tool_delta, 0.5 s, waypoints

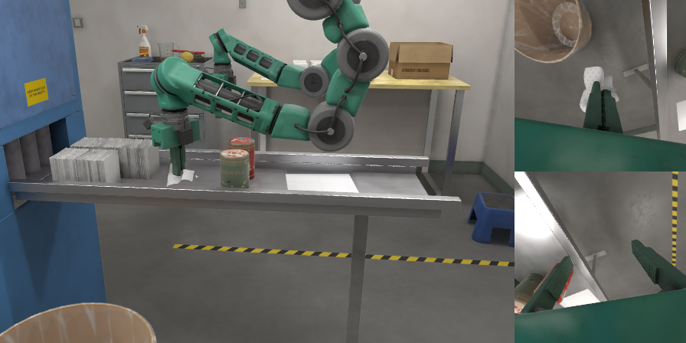R -122 361 1686, 0 100 0, 25 0 97, 104. L -193 398 1090, 1 100 1, 68 -1 73, 2. Base. Camera 1375, 0 33 94, 100 0 0

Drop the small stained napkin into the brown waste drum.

R500500500500500500500 L520359637501501500498 B500500500
